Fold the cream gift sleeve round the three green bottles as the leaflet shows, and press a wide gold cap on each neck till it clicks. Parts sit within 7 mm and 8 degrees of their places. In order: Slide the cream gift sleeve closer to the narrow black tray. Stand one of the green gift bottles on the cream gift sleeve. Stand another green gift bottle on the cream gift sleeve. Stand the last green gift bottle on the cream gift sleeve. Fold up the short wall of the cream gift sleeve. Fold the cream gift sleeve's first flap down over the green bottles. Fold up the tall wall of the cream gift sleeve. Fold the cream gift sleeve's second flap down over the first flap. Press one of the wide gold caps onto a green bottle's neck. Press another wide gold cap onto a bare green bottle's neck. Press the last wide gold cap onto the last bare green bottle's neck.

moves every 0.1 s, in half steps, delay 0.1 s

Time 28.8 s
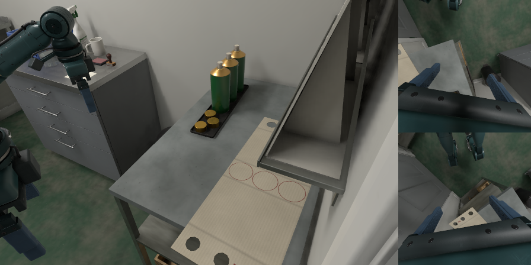C538 R433587306500600500449500586110e453566243 L416594408501600500449501586110e349573394

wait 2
B500502498
B500504497
B500506495
B500507494
B500509492
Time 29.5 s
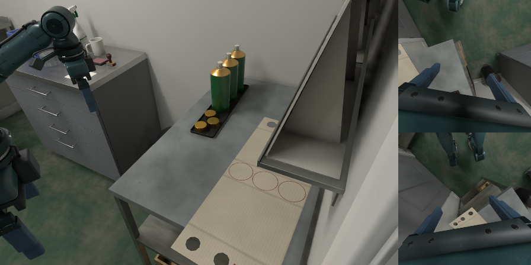C538 R432587306500600500450500586110e452566243 L416594409501600500449501586110e349573395

B500511490
B500513488
B500514487
B500515486
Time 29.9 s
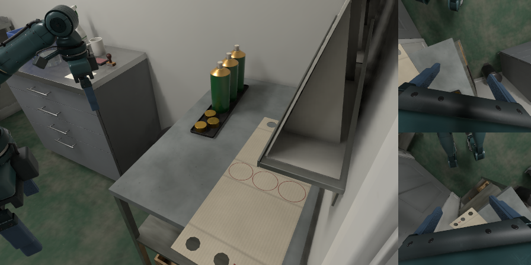C538 R431587308500600500452500588110e449566244 L417594411501600500452501588110e351573399

B500517484
B500520483
B500522481
B500523480
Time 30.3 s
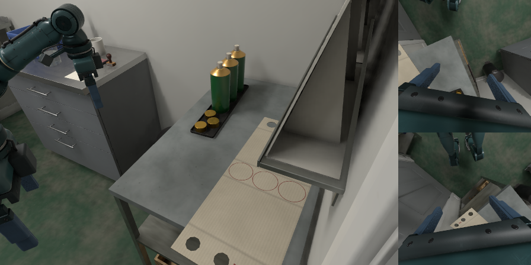C538 R429587310500600500456500590110e444566246 L420594414501600500456501590110e353573405

B501524478
B501525477
B501527476
B500528475
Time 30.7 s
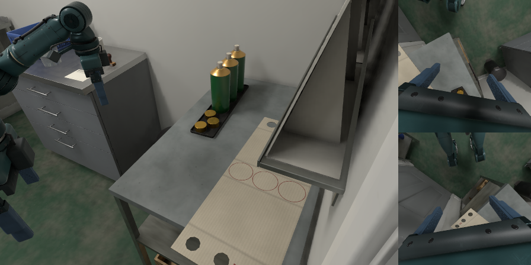C538 R426587314500600500462500592110e438566249 L424594418501600500461501592110e356573413

B500529473
B500531471
B501532471
B501534470
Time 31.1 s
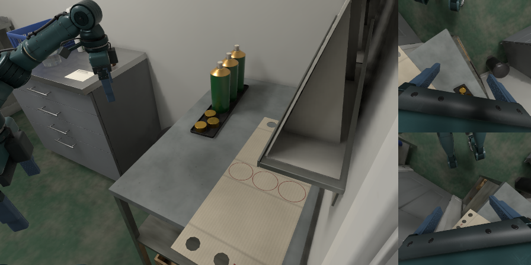C538 R423587319500600500469500595110e429566253 L429594422501600499469501595110e361573423

B501535469
B501536468
B501537467
B501537466
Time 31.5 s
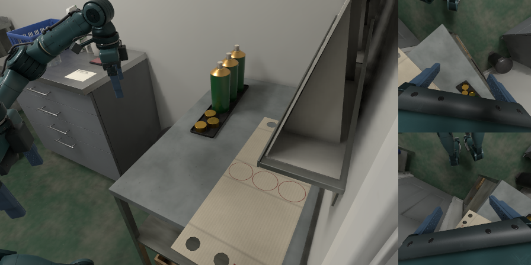C538 R420587325500600500478500597110e420566258 L435594428501600499477501597110e367573434

B501538465
B501539465
B501540464
B501541463
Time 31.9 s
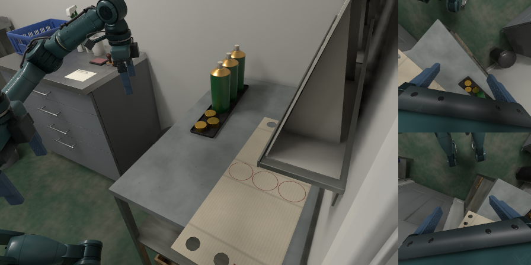C538 R417587332499600500489500599110e409566267 L443594433501600499488501599110e378573449

B501541463
B501542462
B501542462
B501542462
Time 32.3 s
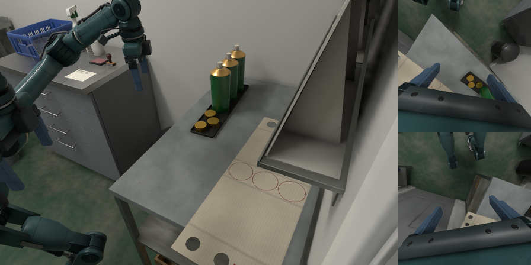C538 R415587339499600500498500600110e402566274 L451594437501600499498501600110e386573457

B501543462
B501543462
B501543461
B501543461
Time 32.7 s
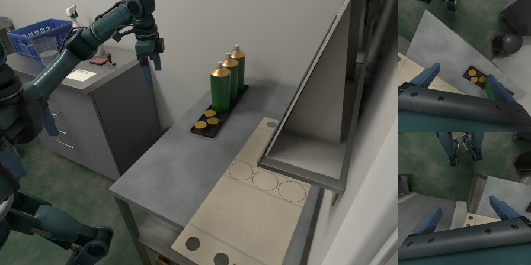C538 R413587348499600500511500599110e391566287 L461594441500600499510501599110e401573470

B501543461
B501543462
B501543462
B502542462
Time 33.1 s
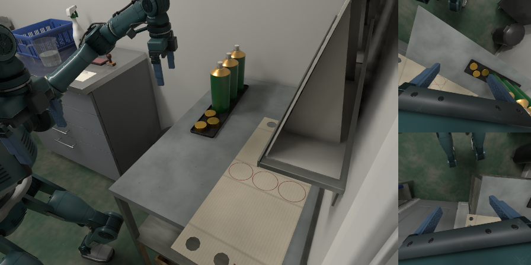C538 R413587356499600500520500598110e385566295 L469594443500600499520501598110e411573477

B502542461
B501542462
B501541463
B501540464
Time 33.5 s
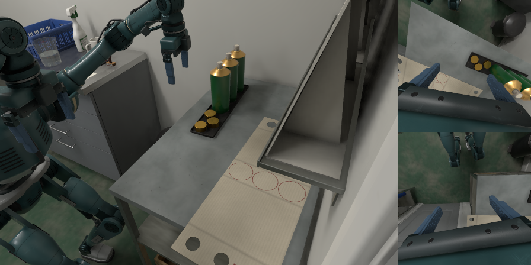C538 R413587363499600500531500595110e379566307 L479594444500600499531501595110e425573484

B501540464
B501539464
B501538465
B501537466
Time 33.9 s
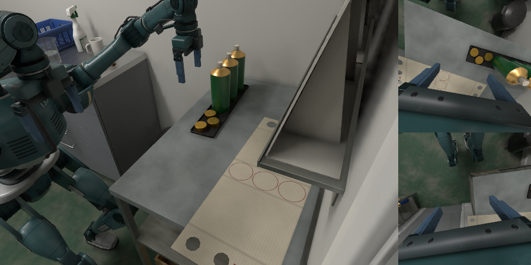C538 R415587372499600500542500591110e374566321 L489594444500600499542501591110e442573491

B501537467
B500536468
B500535469
B501534470
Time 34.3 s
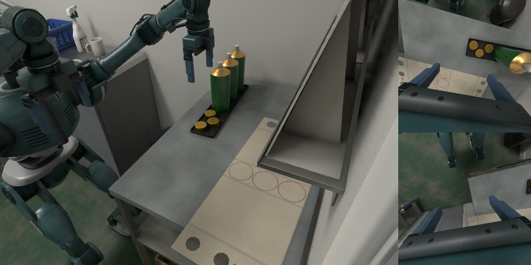C538 R416587379499600500551500586110e371566332 L498594444500600499550501586110e455573495

B501532471
B501531472
B500529473
B500528475
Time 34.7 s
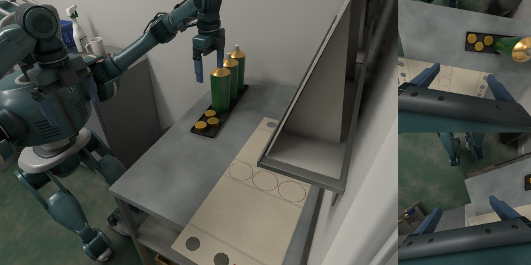C538 R418587384499600500557500582110e370566339 L504594442500600499556501583110e464573497

B500527476
B501526477
B501524479
B500522480
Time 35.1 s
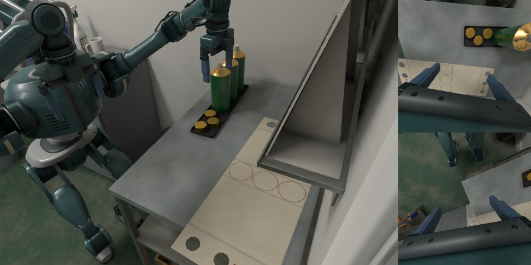C538 R421587389499600500563500578110e369566349 L511594441500600499563501578110e476573498

B500520481
B500519483
B500518484
B500516486
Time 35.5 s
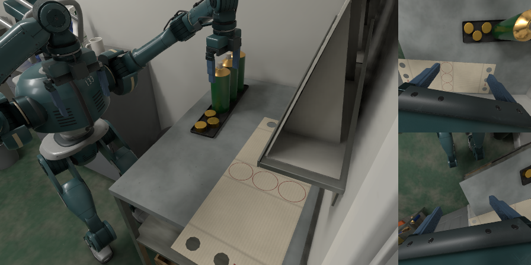C538 R423587393499600500567500574110e368566355 L516594439500600499567501574110e483573499

B500514487
B500512489
B500511490
B500509492
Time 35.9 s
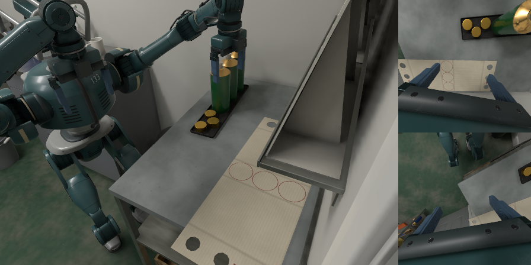C538 R424587395499600500570500572110e368566359 L518594438500600499569501572110e488573499

B500507494
B500505496
B500503497
hold
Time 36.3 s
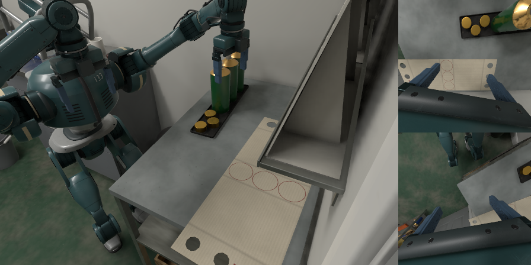C538 R425587396499600500571500571110e369566361 L520594438500600499571501571110e490573499

hold
hold
hold
R513508494499512497495e492492503 L510502502497508490460e497494512
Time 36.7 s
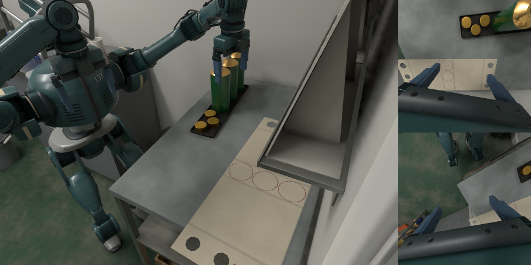C538 R425587396499600500571500570110e368566361 L520594438500600499571501571110e490573499

R527520487498526495500e486482507 L522504504496518479460e493490527
R548534476496546488500e484476513 L538506507493532463460e497498546
R567544467496564483500e494484510 L551506507492544449460e501512561
R581554459497576480500e509498506 L561502509493552437468e503524574
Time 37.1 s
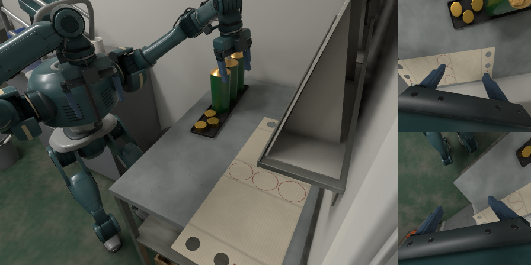C538 R434593392506600497589496546105e366563363 L527595439523597492582485555078e489573507

R586560457499582476500e519508501 L566496507493556431500e505538578
R588560458502582473500 L564484506495554427500
R589560456507584473500 L559476502496552425500
R591560457512584470500 L549464500496550423500
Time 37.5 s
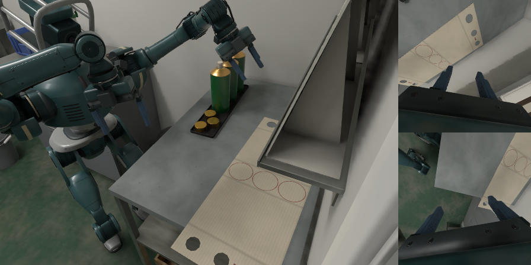C538 R449604384518598491598482496105e370564363 L539593440558577474581448527055e490579519

R590560459515582469500 L541454499496546423500
R591562457517580468500 L530442499496542419500
R590560459520578467500 L520434499496538419500
R590560459525578465500 L507424503495536416500
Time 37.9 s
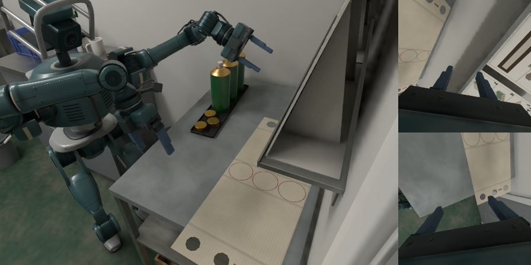C538 R470618373533593486569466436105e379571363 L547581440580530448539408507055e488593537

R590560459528578464500 L496418509493534415500
R590560459532574463500 L482420519494530413500
R587558460534572464500 L470428527496526414500
R583556460538568466500 L463444533502522419500
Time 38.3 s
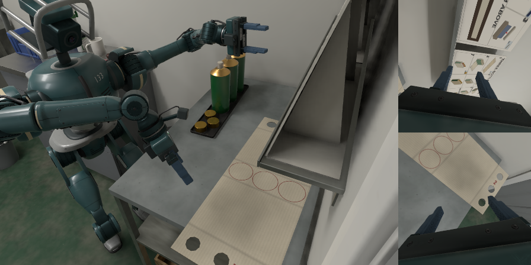C538 R488631364547586483516473405105e387580364 L544565443569480431480402508055e483605547

R576550466534560468500 L463464539508518426500
R563542471530548473500 L463486543517516431500
R549532479523536479500 L467508545525514439500
R530518489516520487500 L476522538527508455500
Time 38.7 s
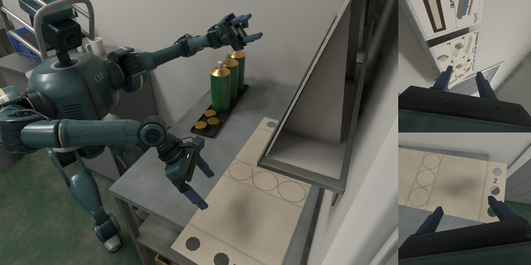C538 R501639358557580482478494403105e395589366 L536562452545460420436423503055e476614555

R515510495507510492500 L485528531525504469500
R505504498 L489532528526502478500
R503504499501502498500 L491530529525502480500
R504502500503504499500 L493530529525502480500
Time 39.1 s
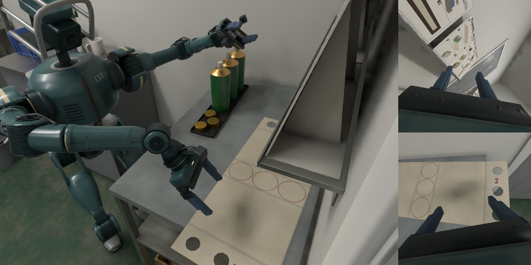C538 R503641357559579482473499404105e396591367 L534568458536467412423437492055e471617560

R505502498 L490546541537502478500
L484576567562500475500e453512531
L475592589580498478500
L462588599590496485500
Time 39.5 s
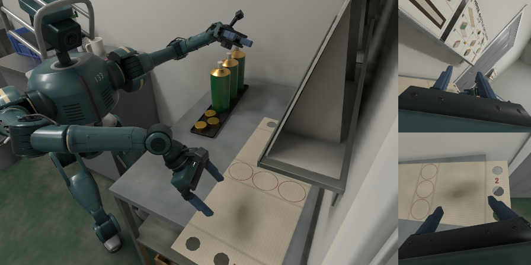C538 R504641357559579482471500404105e397592367 L531579469532491406414455475055e465619564

L449572594588496490500
L439552583583498492500
L436536567573500495500
L444522549560502496500e504488500
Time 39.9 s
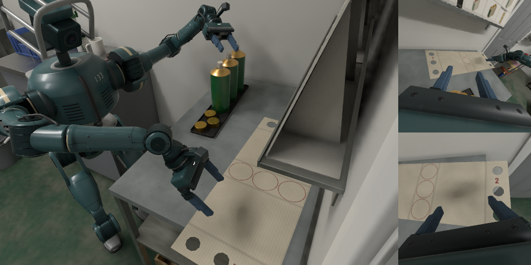C538 R504641357559579482471500404105e397592367 L521593488536543417413485454055e455617569

L457512532542502497500
R500500500 L471506519527502498500
L483502506515502500500
hold
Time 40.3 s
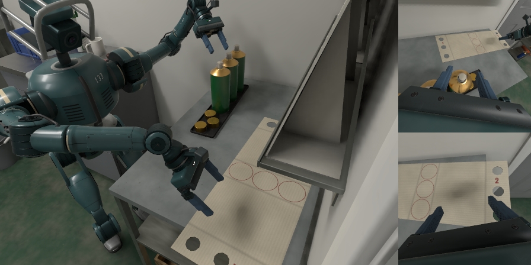C538 R504641357559579482471500404105e396592367 L513595495537564432412500452055e456615569

hold
hold
L500500500
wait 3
R503510499
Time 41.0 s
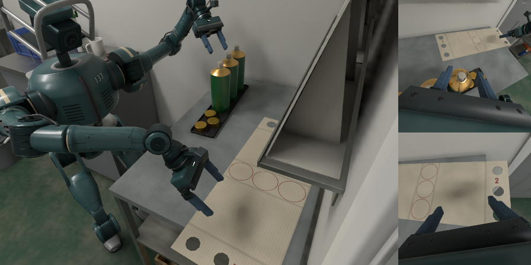C538 R504641357559579482471500404105e396592367 L512595495536564433412500452055e456614569

R508520497
R514540493
R518554488
R520562489
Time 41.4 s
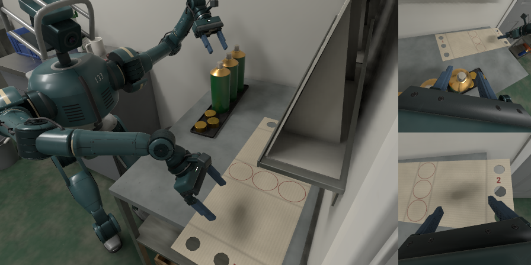C538 R506648356559579482471500404105e399597368 L512595495536564433412500452055e456615569

R520558489501500498500
R514548491
R510536496
R505530498
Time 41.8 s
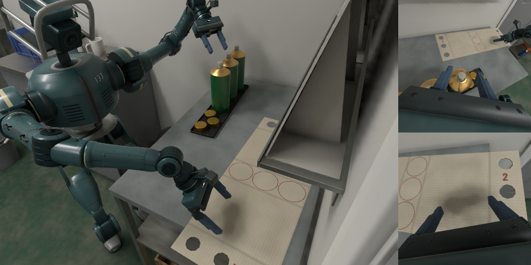C538 R509659354559579483471500404105e403605371 L512595495536564433412500452055e456614569

R503526499
R503524499
R501516498
R495512502
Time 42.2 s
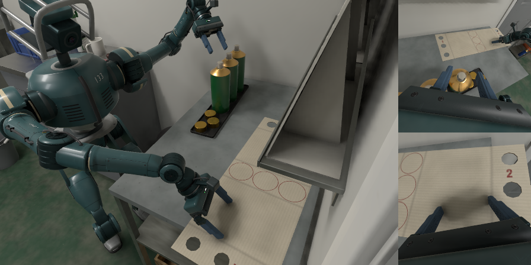C538 R510662354560578483472500404105e403607372 L512595495537564433412500452055e456614569

R489512506
R477512514
R467512523
R458514529
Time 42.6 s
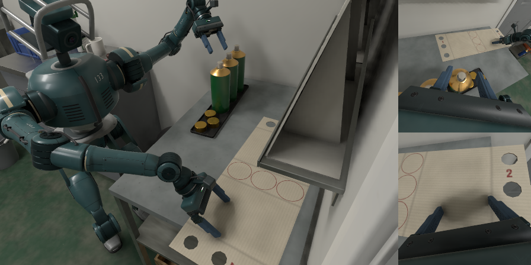C538 R506662356560578482471500404105e400604368 L512595495536564433412500452055e456614569

R456514530
R459514527500498504500e479468483
R467514523
R476514516
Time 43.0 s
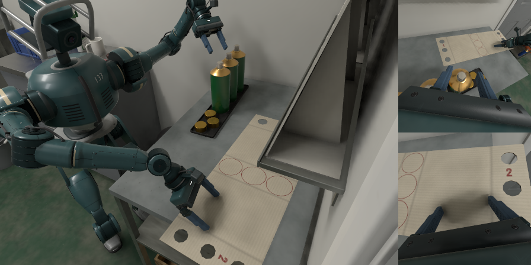C538 R499662361561578482472500404105e395597364 L512595495537564432412500452055e456614569

R483512510
R489502506
R491488501
R482468491506504502500
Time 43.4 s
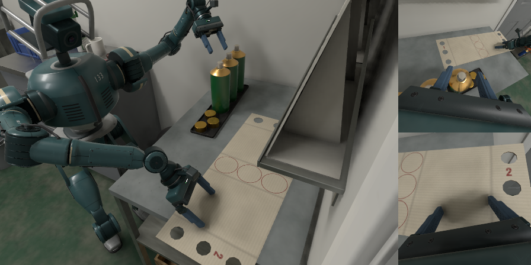C538 R497662362559578483472500404105e393595363 L512595495536564433412500452055e456614569

R470448479513510501500
R448442464522514500500
R434444454528518500500
R428448449530520501500
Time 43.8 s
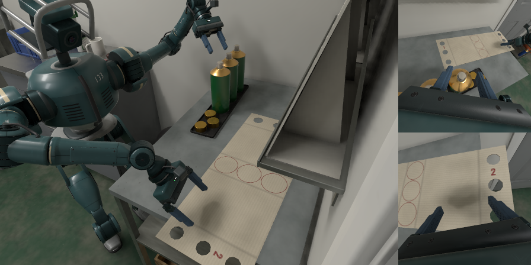C538 R487651356558580488463513408105e382590356 L512595495536564433412500453055e456614569

R432450454528520500500
R443460460523516501500
R454468469519512501500
R468478478514508502500
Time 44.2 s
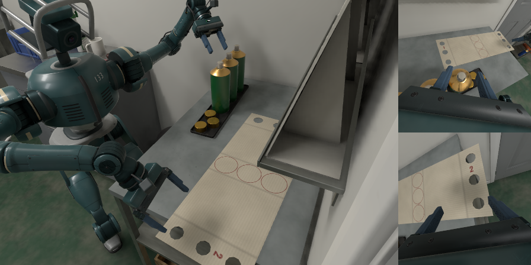C538 R476643348557582494453527416105e371588350 L512595495536564433412500453055e456614569

R482486486509506499500
R492494493
hold
R500500500
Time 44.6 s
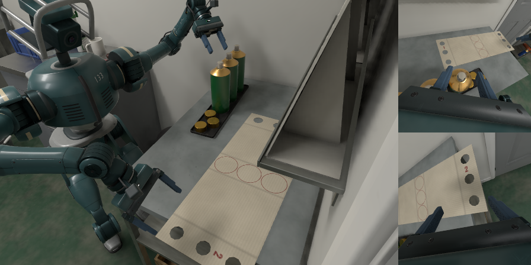C538 R472640346557582497450531419105e366588348 L512595495536564433412500452055e456614569

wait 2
L501508498
L502520494
L503536493
L504548491
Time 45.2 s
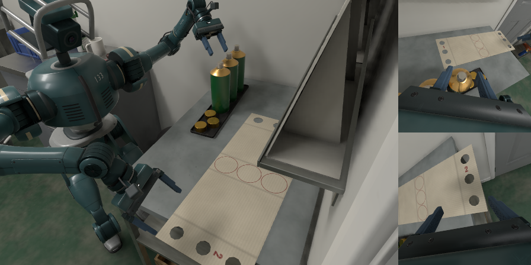C538 R472640346557582496450531419105e366588348 L513599494537564433412500452055e454615570

L506550490e483514506
L506546490e485512505
L505532493
L501520496
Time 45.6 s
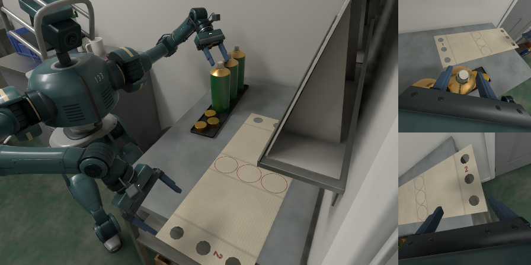C538 R472640346557582496450531419105e366588348 L514608492537564433412500452055e450617572

L501510498
hold
hold
L500498500500500500462
hold
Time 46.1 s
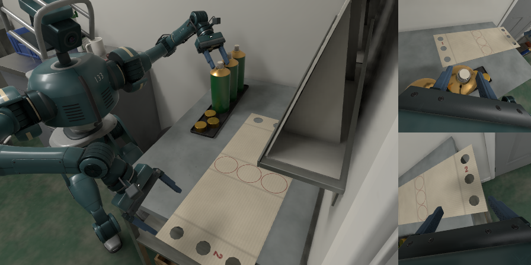C538 R472640346557582496450531419105e366588348 L514610492537564433412500452055e450617572

L500500500
hold
hold
hold
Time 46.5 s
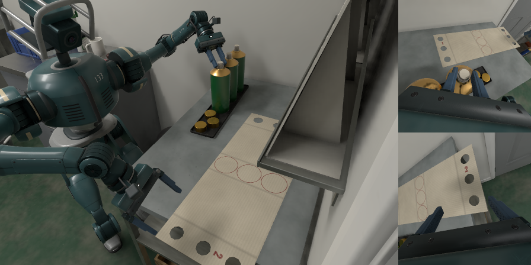C538 R472640346557582496450531419105e366588348 L514610492537564433412500452027e450617572

hold
hold
L500488500
L501476496
L510458480
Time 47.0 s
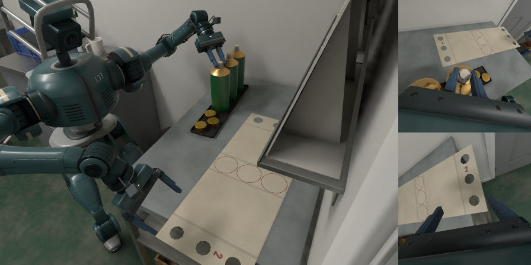C538 R473640346557582496450531419105e366588348 L514608491536565433412500452027e451616571

L519452463498498499500
L533468434498496499500
L541490413498496499500
L543498399499496497500
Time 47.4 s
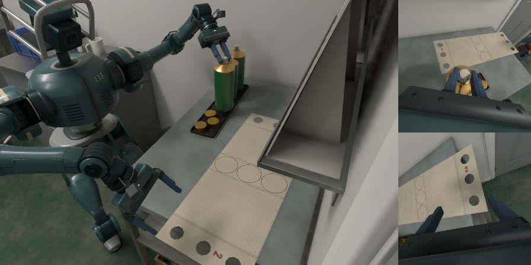C538 R473640346557582496450531419105e366588348 L520602479537565434413500451027e464611565

L539492397498494499500
L533486397498494499500
L530486393
L529484395499496497500
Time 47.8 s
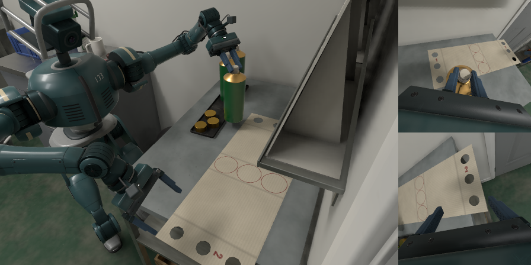C538 R473640346557582496450531419105e366588348 L528601457540565435415500448027e481608550

L527480395498494499500e564484409
L525480394498494499500e557482406
L525482394498494499500e550482403
L527488395500494500500e541484404
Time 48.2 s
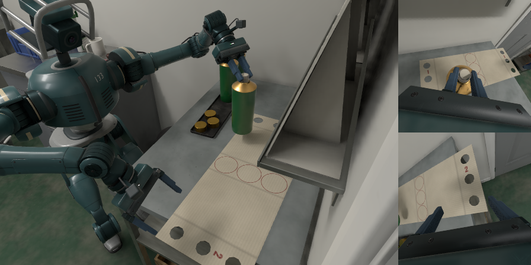C538 R473640346557582496450531419105e366588348 L533598435542564436417500445027e493605530

L528494397501492498500e532482405
L529502400499492497500e525486406
L531510407498492499500e517492414
L530518426498494499500e510494431
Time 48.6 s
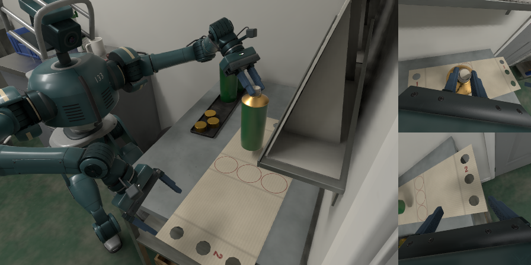C538 R473640346557582496450531419105e366588348 L539600414545565439420499440027e499602511

Re501494503 L527520444501496498500
L520514467501496498500
L512508481
hold
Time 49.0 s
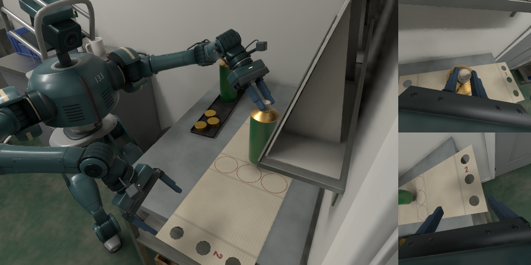C538 R473640346557582496450531419105e366588349 L544604405547565440421500438027e499602503

hold
L499496502498500499500
hold
hold
